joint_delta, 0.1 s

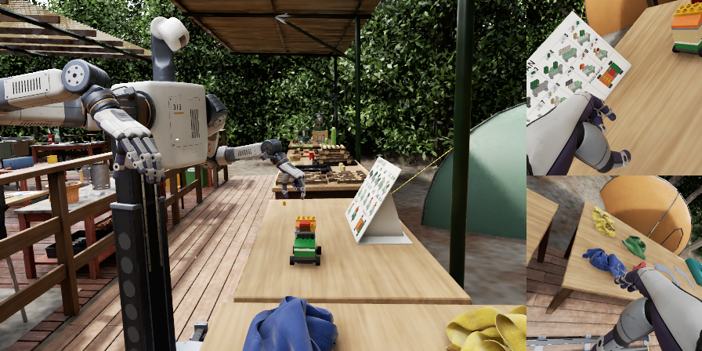R joints 82 115 -71 131 -92 61 -160, 359 -450 356, 0 0 -100, 100 0 0, 96, tips 15 -12 123, 21 106 124, 4 106 125, -13 107 122, -28 104 102. L joints -46 36 39 133 51 -62 2, 315 423 138, 1 -2 -100, -100 1 -1, 35, tips 15 -12 124, 15 -81 126, 7 -43 74, -10 -40 66, -21 -39 60. Torso joints 729. Base. Camera 967 -1036 468, -47 87 -15, 88 47 -4

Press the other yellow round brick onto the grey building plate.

R500500501500500501501500 L464430569481445501540499t500500500m500500500r500500500l499500500 B500500500
